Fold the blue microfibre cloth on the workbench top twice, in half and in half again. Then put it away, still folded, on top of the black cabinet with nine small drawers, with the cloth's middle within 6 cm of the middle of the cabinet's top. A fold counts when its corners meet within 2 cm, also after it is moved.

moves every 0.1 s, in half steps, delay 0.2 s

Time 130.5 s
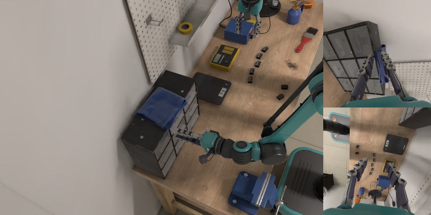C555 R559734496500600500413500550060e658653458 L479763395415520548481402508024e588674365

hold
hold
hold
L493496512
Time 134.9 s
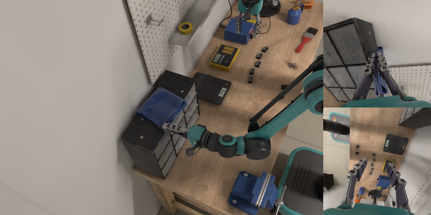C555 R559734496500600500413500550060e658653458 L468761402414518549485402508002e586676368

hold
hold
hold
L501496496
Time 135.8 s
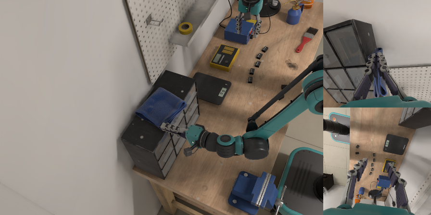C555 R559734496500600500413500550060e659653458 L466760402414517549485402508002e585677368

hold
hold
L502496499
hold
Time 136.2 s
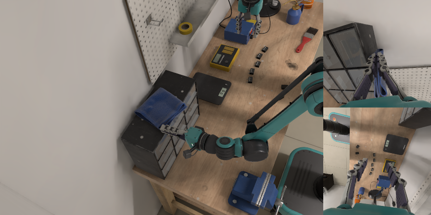C555 R559734496500600500413500550060e658653458 L465761400414517549485402508002e585677367

hold
R488496483502502506460
R472498463504504511460
R450498438503506518460
R434500422504508520460
R420502411505510522460
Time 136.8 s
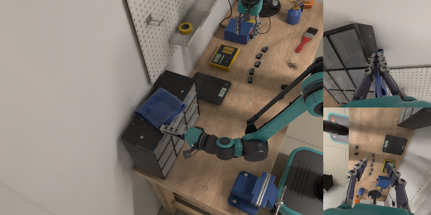C555 R557734494498600501414498550058e659653458 L465761400414517549485402508002e585677367

R413504407505510524480
R409506407505510524500
R408508405505508524500
R407510407505508524500
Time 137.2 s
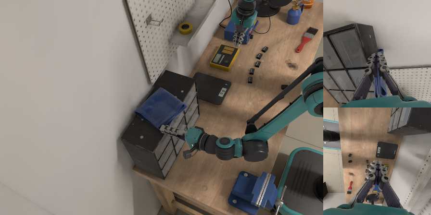C555 R545735480487599504417487554000e656653453 L465761400414517549485402508002e585677367

R405512408506508525500
R402516411506510525500
R400518413506510525500
R399522416505510524500
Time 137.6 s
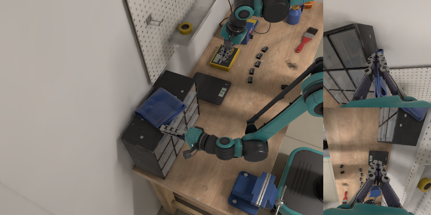C555 R529737465475596508422475558000e650656448 L465761400414517549485402508002e585677367

R398526418505508524500
R397534425505508524500
R397540429505508524500
R405546441505508524500
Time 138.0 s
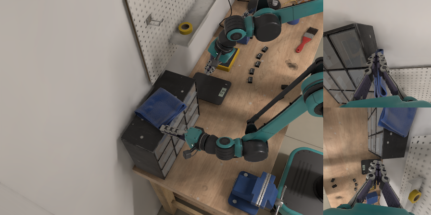C555 R512741451463592513430463561000e641663443 L465761400414518549485402508002e585677367

R413550456504506520500
R431552473504504513500
R448546489
R470532497
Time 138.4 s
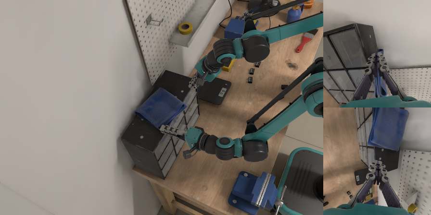C555 R497747441454587518437454562000e631675437 L465761400414518549485402508002e585677367

R488514502
hold
hold
hold
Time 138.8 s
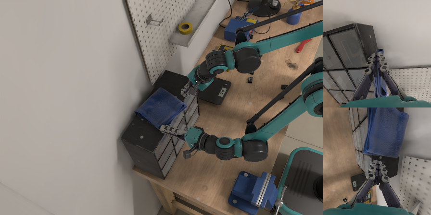C555 R488755439451585520439451562000e625683436 L465761400414518549485402508002e585677367

hold
hold
hold
R505494503
hold
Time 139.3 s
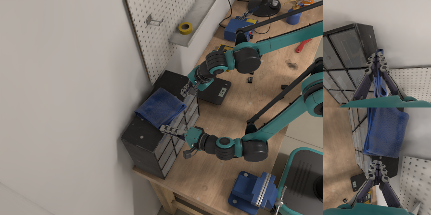C555 R488755439451585519439451562000e625683436 L465761400414517549485402508002e585677367

hold
R503496503
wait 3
R510496499503494510528
R518498497508486519500
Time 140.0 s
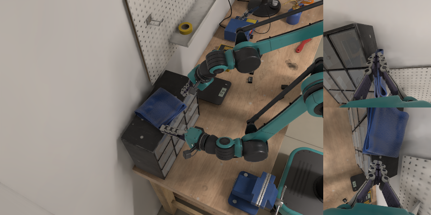C555 R488755439451585519439451562000e625683436 L465761400414517549485402508002e585677367

R525500494512478526500
R533500492516472531500
R534502489517470535500
R536504489517470535500
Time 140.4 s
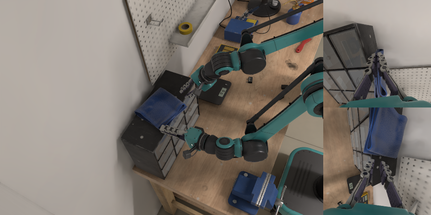C555 R489755439443580519440444557027e629677436 L465761400414517549485402508002e585677367

R534508488517470535500
R534512488519470534500
R531514486519470536500
R529516487517468536500
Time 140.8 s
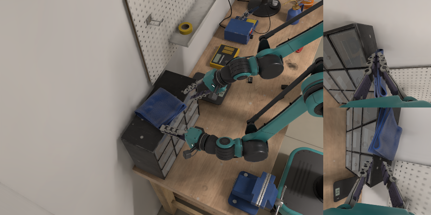C555 R494757437426566515444428541028e636669437 L465761400414517549485402508002e585677367

R525520486517468536500
R521522485517468536500
R514524485517470536500
R508524485517470535500
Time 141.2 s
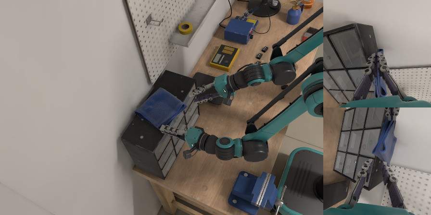C555 R499760434412548507455414523028e636669437 L465761400414517549485402508002e585677367

R503524489516470533500
R496520495516472531500
R493514498514478525500
R492508500510486520500
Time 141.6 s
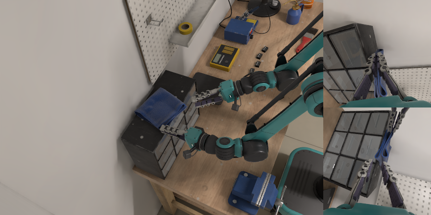C555 R500764432405529494470405507028e630675439 L465761400414518549485402508002e585677367

R494502500506492513500
hold
hold
hold
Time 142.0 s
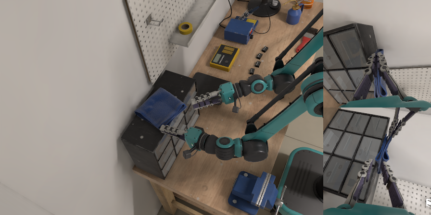C555 R498767432403518486482402499028e625682441 L465761400414518549485402508002e585677367

hold
hold
R491500499
R478502496502498499500
R472502496
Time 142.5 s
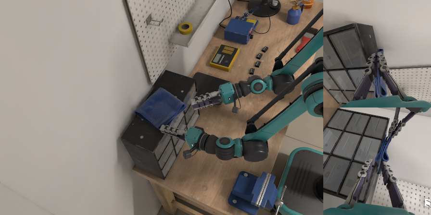C555 R498767431403517486483401498028e624683442 L465761400414517549485402508002e585677367

R472502496
R478500496
R485498498
hold
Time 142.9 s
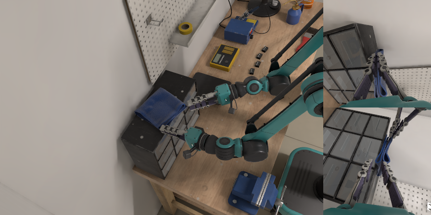C555 R494768431403518485482402497028e623685441 L465761400414518549485402508002e585677367

R498496501
hold
R502496501500500500472
hold
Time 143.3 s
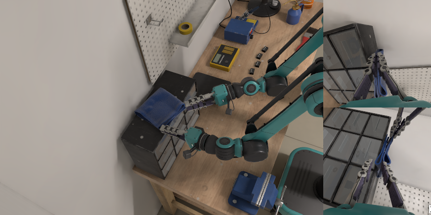C555 R491768430403518485482402497028e622687441 L465761400414517549485402508002e585677367

hold
hold
hold
hold
hold
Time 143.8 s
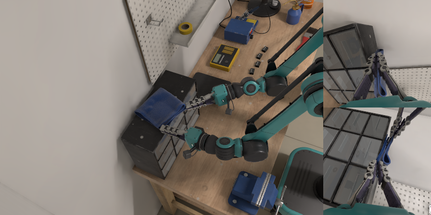C555 R491768430403518485482402497003e622687441 L465761400414517549485402508002e585677367

hold
R505496503500502500500
R506496505
R508496506499502502500
R509496508
hold
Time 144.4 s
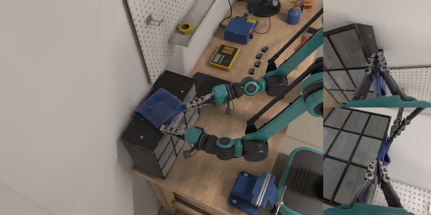C555 R491768431403518486482402497003e622686441 L465761400414517549485402508002e585677367

hold
hold
hold
R502496501500500500519 L506494500498502501500
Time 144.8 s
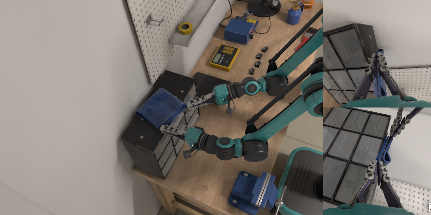C555 R492768432402517486483401498003e622686442 L465761400414517549485402508002e585677367

L508494498499502502510
L508492498
R504496501 L510492497
R511496503 L511494496500500500500
R520496504 L517496493
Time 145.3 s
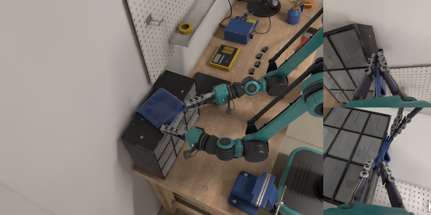C555 R492768432402517486483401498021e622686442 L466761400415517549485401509003e585677367

R533494506 L524498489
R546490507500500500508 L531498484500500500518
R567484513 L533496479501500496500
R587476524 L534490473501500491500
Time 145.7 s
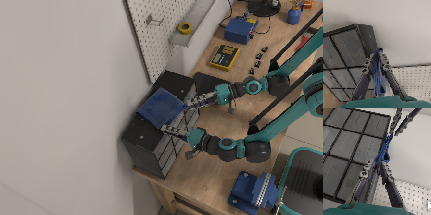C555 R494768432402517486483401498022e623685442 L468761398415517549485401509012e586676366

R602466540 L528482462504498480500
R611458554 L519476454506498471500
R608452565 L504472446507496462500
R598448568 L489470445508496458500
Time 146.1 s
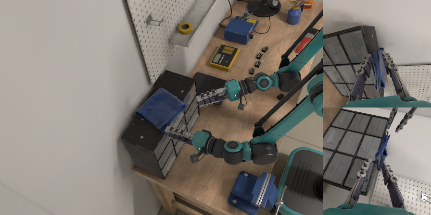C555 R506765435402517486483401498030e627679443 L472760394415521549481402508030e588673364

R581452565 L475470445509496453500
R563460554 L463470449509496453500
R538474536 L453472456509494453500
R520484519 L445474463509494455500
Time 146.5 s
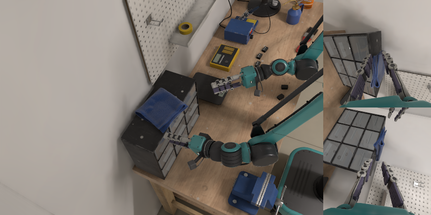C555 R521759444402517486483402498030e636669449 L472757387420535549462407504030e595666360

L439476471509494455500
L437480480507496456500
L438482490508496458500
L443486499509496460500
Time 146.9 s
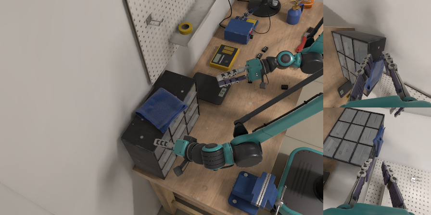C555 R527755450403517486483402498030e639665452 L462753379432554549437423498030e595666358

L453488504508494464500
L463492507507496469500
L479494506504498478500
hold
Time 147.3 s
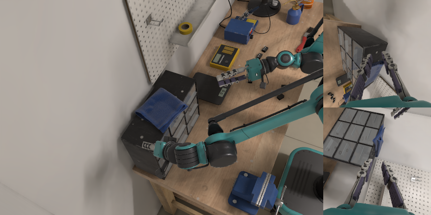C555 R527755450402517486483402498030e639665452 L452751378446567551420440493030e587675357

hold
hold
hold
hold
